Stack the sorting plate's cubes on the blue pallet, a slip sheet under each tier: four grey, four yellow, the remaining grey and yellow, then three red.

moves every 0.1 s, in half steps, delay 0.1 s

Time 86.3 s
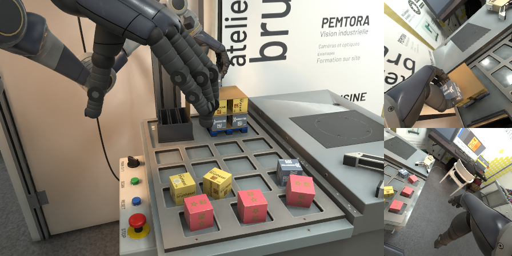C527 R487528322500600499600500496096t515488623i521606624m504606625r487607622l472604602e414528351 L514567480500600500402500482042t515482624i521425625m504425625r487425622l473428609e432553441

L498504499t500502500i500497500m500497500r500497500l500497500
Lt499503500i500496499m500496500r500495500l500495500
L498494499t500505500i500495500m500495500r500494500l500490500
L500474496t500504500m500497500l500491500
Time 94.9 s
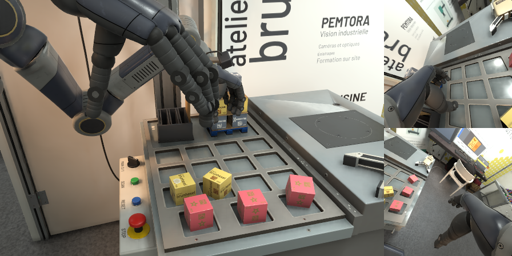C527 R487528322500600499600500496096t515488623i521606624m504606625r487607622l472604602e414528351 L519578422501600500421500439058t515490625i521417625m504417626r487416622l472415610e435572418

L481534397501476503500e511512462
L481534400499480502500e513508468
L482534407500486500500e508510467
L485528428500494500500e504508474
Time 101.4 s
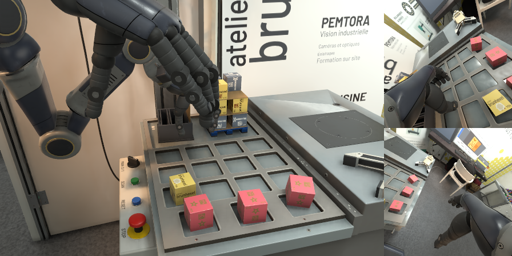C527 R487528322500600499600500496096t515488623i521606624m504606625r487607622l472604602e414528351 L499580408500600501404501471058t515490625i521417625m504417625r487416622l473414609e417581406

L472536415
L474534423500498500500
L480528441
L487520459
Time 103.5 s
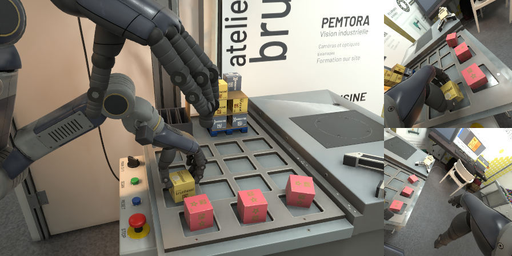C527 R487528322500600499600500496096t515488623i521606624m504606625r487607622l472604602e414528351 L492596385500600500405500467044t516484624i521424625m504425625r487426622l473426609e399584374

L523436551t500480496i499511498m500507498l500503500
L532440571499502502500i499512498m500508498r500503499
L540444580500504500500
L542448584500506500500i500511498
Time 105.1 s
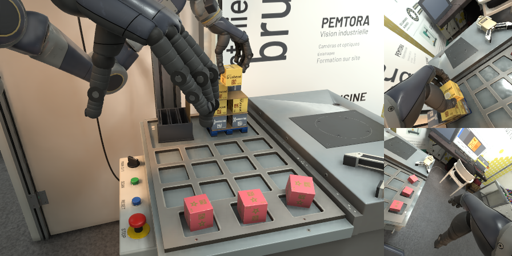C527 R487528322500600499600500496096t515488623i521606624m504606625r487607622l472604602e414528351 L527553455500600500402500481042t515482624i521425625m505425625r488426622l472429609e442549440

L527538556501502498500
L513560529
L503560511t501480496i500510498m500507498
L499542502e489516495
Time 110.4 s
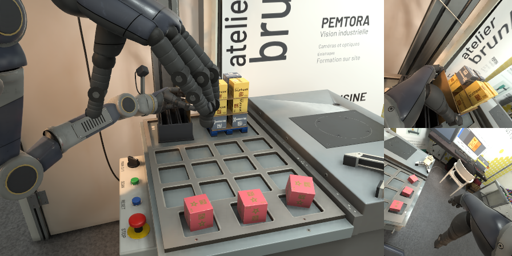C527 R487528322500600499600500496096t515488623i521606624m504606625r487607622l472604602e414528351 L496584470596526513514500401096t515520619i521385619m504386621r487389619l473394601e405584375

L499450497t501487504m500503501r500502500
L499434497i501509503r500503501
L498428499r500503501
L498432499500502500500
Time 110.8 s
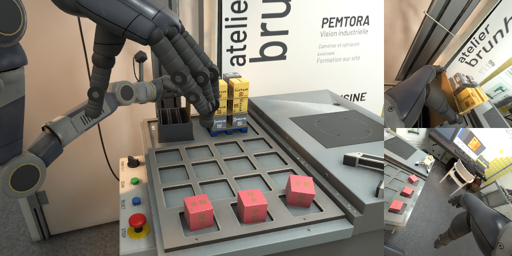C527 R487528322500600499600500496096t515488623i521606624m504606625r487607622l472604602e414528351 L496572470596526513514500401096t516517620i521386619m504390623r487388620l472396602e406584377

L500450500499506506500
L502468501499510513500t498491503i500509504m500502501
L506476501499518525500
L509480501500526535500t497491502i500510504r501505501
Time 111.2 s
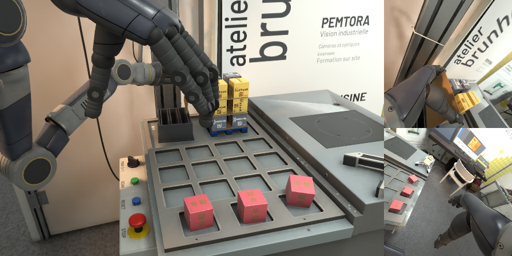C527 R487528322500600499600500496096t515488623i521606624m504606625r487607622l472604602e414528351 L497563470594534507508500400096t516518620i521385619m504390623r487388620l472396602e408585384

L509480501501530540500e524488592
L512482500503532542500e522480602
L512484500506534541500t498492502i500509503m500502500r500503501
L515486498507536539500
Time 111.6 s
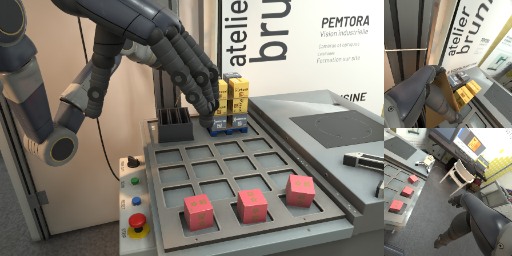C527 R487528322500600499600500496096t515488623i521606624m504606625r487607622l472604602e414528351 L499560470579560488484500401096t515517620i521385619m504390623r488388619l472396602e414582403

L517488499509536538500
L518488497513538536500
L518490497515540533500
L518490497516540531500
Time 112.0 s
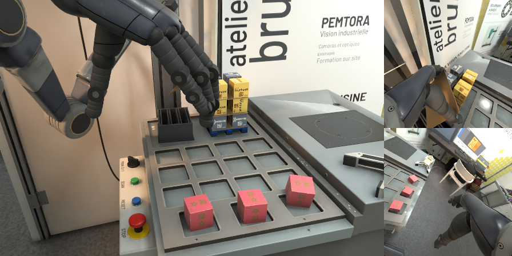C527 R487528322500600499600500496096t515488623i521606624m504606625r487607622l472604602e414528351 L502559469553581475457500410096t515517620i521386619m504390623r487388619l472396602e419574422

L519492495520540529500
L520494494521540527500
L520494494521542522500
L521494492523542521500e513460536
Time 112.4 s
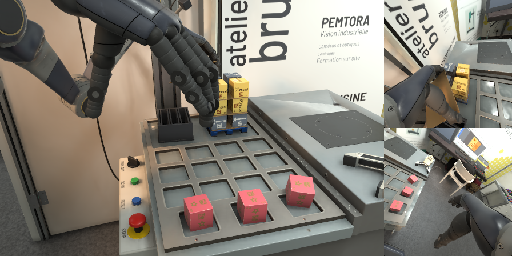C527 R487528322500600499600500496096t515488623i521606624m504606625r487607622l472604602e414528351 L506559469525594476430500428096t515517620i521386619m504390623r487388619l472396602e424565433

L523496493525542520500
L523496493526544516500i500509504m500503501r500505501
L525498489527544514500
L531500488526542511500
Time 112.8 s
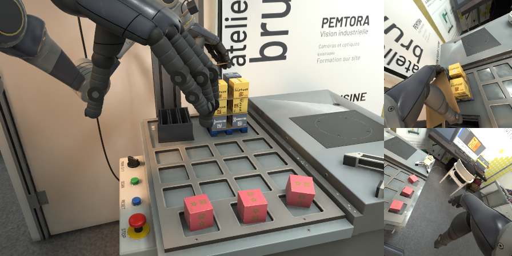C527 R487528322500600499600500496096t515488623i521606624m504606625r487607622l472604602e414528351 L511558468505599489410500456096t515517620i521385619m504390623r487388619l472396602e428556440

L549502485524536507500r501503501
L561506483519526504500
L555512487511514502500
L538514491
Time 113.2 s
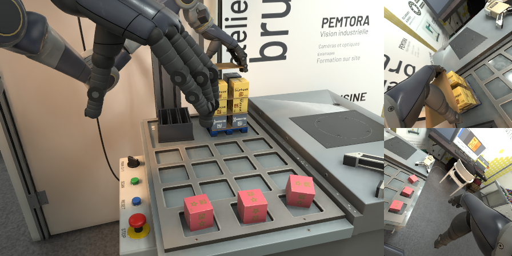C527 R487528322500600499600500496096t515488623i521606624m504606625r487607622l472604602e414528351 L522560466498600505402499479096t515517620i521385619m504390623r488388619l472396602e434551441

L518508494
hold
hold
hold
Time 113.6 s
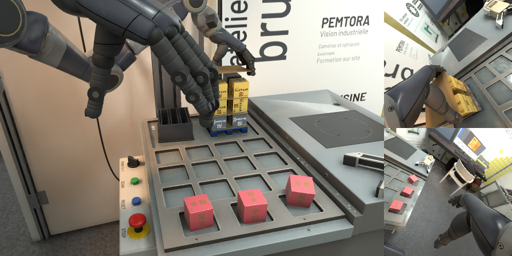C527 R487528322500600499600500496096t515488623i521606624m504606625r487607622l472604602e414528351 L526562465498600506402499479096t515517620i521385619m504390623r488388619l472396602e438550441

L495510501496500495500
L493520503492500493500t499495502i500507503r500503501
L495518501t500498500i500502501m500501500r500501500
L496510500t500500499i500499500m500499500r500499499l500499500
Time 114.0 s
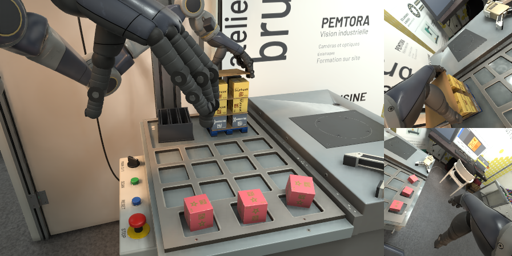C527 R487528322500600499600500496096t515488623i521606624m504606625r487607622l472604602e414528351 L525565465501600502402502479096t515518620i521385619m504390623r488388619l472396602e436553440

L497506498t500501499i500498499m500497499r500497498l500498498
Lt500503499i500497498m500496498r500496498l500496497
Lt500504498i500497497m500496497r500495497l500493496
L498494496t498505497i500497497m500495496l499489492
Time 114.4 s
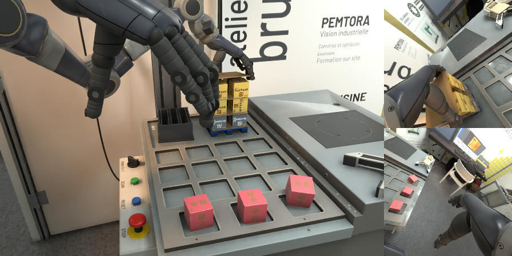C527 R487528322500600499600500496096t515488623i521606624m504606625r487607622l472604602e414528351 L525566465501600502402502479096t516520619i521382617m504387621r488384616l473395602e435554439

L497476489i500500499
L498462476t500499501i500507504m500504503r500505503l499507505e505484510
L501476440t501488507i500512508m500510507r500512507
L501500409500502500500i500512507m500511506r500512506l500510507
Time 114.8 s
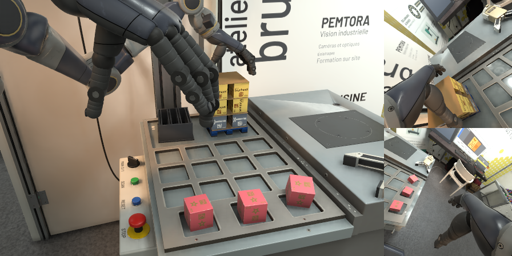C527 R487528322500600499600500496096t515488623i521606624m504606625r487607622l472604602e414528351 L525562462501600502402502479096t514523617i521384618m504386621r488384617l472391599e436552440

L502518396t501490505i500513506m500512503r500512504l501510505
L502528396499502502500t500487503i500514503m500512501r500511501l501509504
L501532398t500489501m500512500r500513500l500508504e500532469
L501532398498504499500t500489501i500511500m500512500r500511500l500501501e500528469
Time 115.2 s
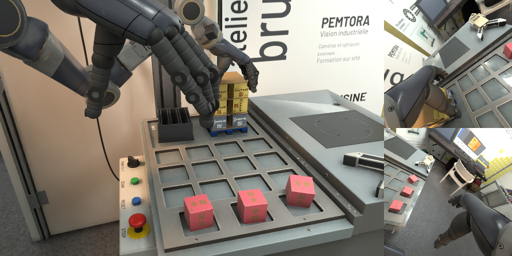C527 R487528322500600499600500496096t515488623i521606624m504606625r487607622l472604602e414528351 L526566439501600502402501480089t515506624i521402626m504402625r488401622l472404606e436559434

L501532398t500489500i500510500m500512500r500512500l500507502e502528466
L502532396499502502500t500489500i500511500m500505500r500505500l500509502e507524465
L502532396499502502500t500496500i500504500m500505500r500505500e509522466
L501532398499504502500t500497500i500503500r500503500e509520466
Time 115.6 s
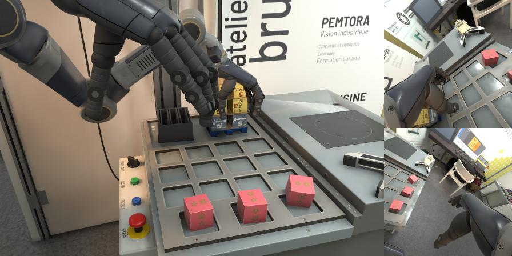C527 R487528322500600499600500496096t515488623i521606624m504606625r487607622l472604602e414528351 L526574416501600501402501482063t515493625i521415626m504414625r488413622l472413609e437565427

L501532398i500500499m500501500e511518467
L501532398498502499500t500494500i500503500m500501500e513516468
L499532397498502499500t500500499i499500500e515514467
L501532398500504500500t500496500i500503500m500503500e518508466
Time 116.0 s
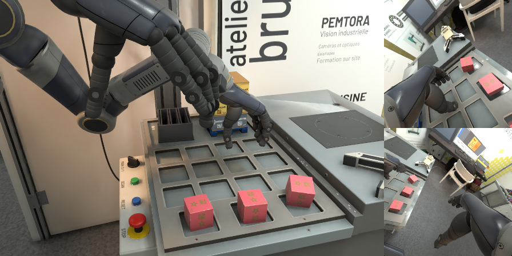C527 R487528322500600499600500496096t515488623i521606624m504606625r487607622l472604602e414528351 L527582394501600500401501484058t515489625i521417625m504416625r488416622l472414609e439569419

L502532401t500501500i500499500m500501500e520504468
L501530409i501500500
L499526429i500499500
L499520452
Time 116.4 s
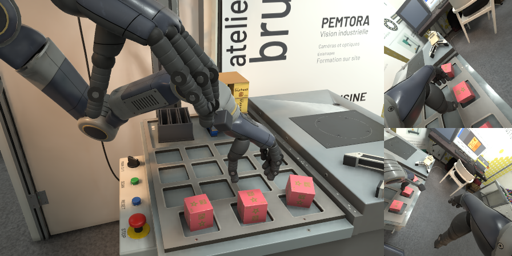C527 R487528322500600499600500496096t515488623i521606624m504606625r487607622l472604602e414528351 L527589373500600500401500486057t515489624i521417625m504417625r488416622l472414609e443571412

L498510476
hold
hold
hold
L499518497
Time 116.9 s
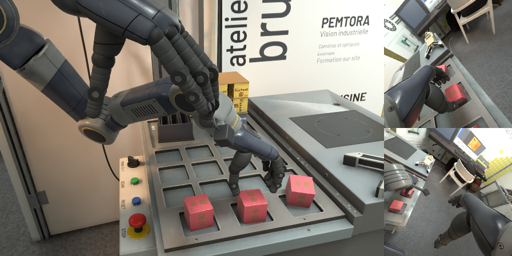C527 R487528322500600499600500496096t515488623i521606624m504606625r487607622l472604602e414528351 L527591368500600500401500486058t515490624i521417625m504417625r488416622l472414609e444571409

L499536497r500502500l500502500
L498536499t500494500i500503500m500502500
L498526499500500500500t500497500m500503500r500503500l500503500
L498516499t500495500i500506500m500505500r500505500l500505500
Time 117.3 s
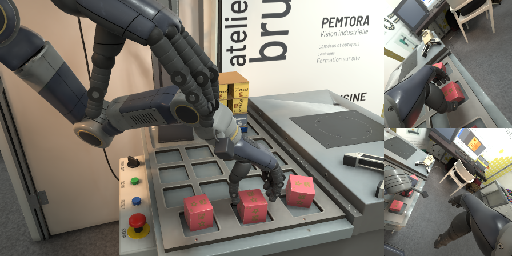C527 R487528322500600499600500496096t515488623i521606624m504606625r487607622l472604602e414528351 L528597368500600500401500486056t515489625i521417625m504417625r488417622l472416609e442573408

L498508499t500496500i500505500m500505500r500505500
Li500505500m500505500r500505500l500505500
L498496499t500496500i500505500m500505500r500505500l500504500
L498482499i500502500m500501500r500505500l500504500
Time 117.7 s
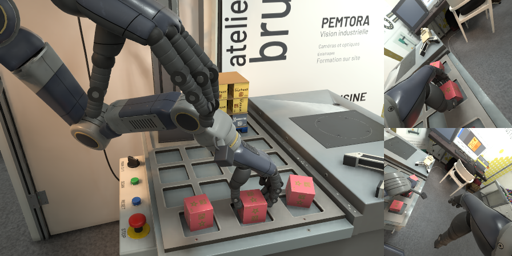C527 R487528322500600499600500496096t515488623i521606624m504606625r487607622l472604602e414528351 L528600368500600500401500486046t515484625i521423625m504423625r488423622l472422609e440574407

L499466502t500487498i500505499m500501499
L496448514t501479496i500508499m500503499e517484518
L494434534t501479496m500504499
L490434559t500479496i500512498m500507499r500503499l501503500
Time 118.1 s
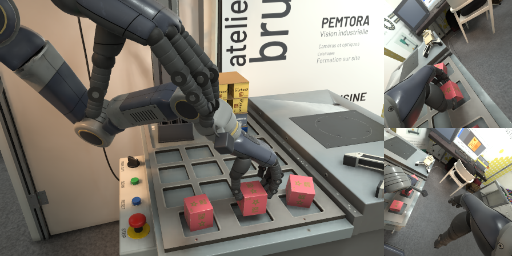C527 R487528322500600499600500496096t515488623i521606624m504606625r487607622l472604602e414528351 L527593370500600500401500486043t516482624i521424625m504424625r488425622l472425609e443572409

L487440579r500504499
L486446592
L485454598499498502500l500501500e485488540
L486456599t500481496e484484542
